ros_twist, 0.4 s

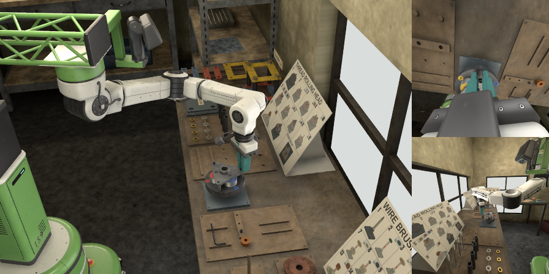R 797 111 920, -1 0 -100, 62 -78 0, 13. Base. Camera 943 -1157 1962, -17 80 -58, 98 17 -5

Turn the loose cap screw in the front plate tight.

twist: {linear: {x: -0.060, y: -0.025, z: 0.000}, angular: {x: 0.00, y: 0.00, z: 0.00}}
gripper: {position: 0.013}
cmd_vel: {linear: {x: 0.001, y: -0.001}, angular: {z: -0.005}}
